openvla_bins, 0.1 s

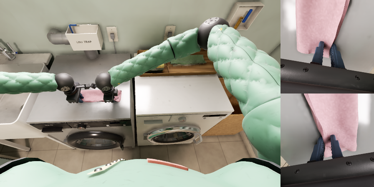R -172 35 826, 0 44 90, 0 -90 44, 17. L -368 36 825, 0 44 90, 1 90 -44, 17. Base. Head 0 56. Camera 723, 0 -55 -83

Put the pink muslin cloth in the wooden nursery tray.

128 128 129 132 128 128 29 128 128 128 132 128 128 29 128 128 128 128 128
